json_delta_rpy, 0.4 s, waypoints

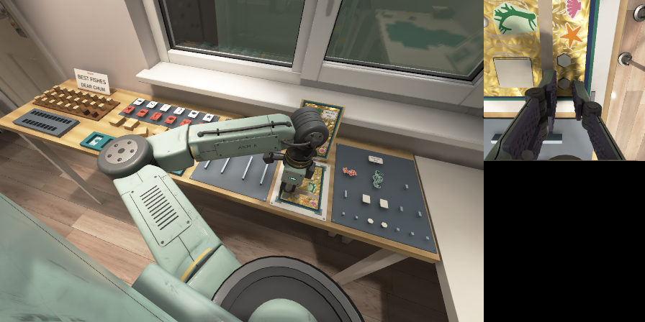R 571 63 21, 0 0 -100, -99 -15 0, 18. Base. Camera 224 36 548, 56 30 -77, 46 -89 0

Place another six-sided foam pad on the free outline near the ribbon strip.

{"arm": {"position": {"x": 0.1, "y": 0.1, "z": 4.1}, "grip": 0.17}, "base": {"forward": -0.1, "left": 0.1, "turn_left": 0.0}}
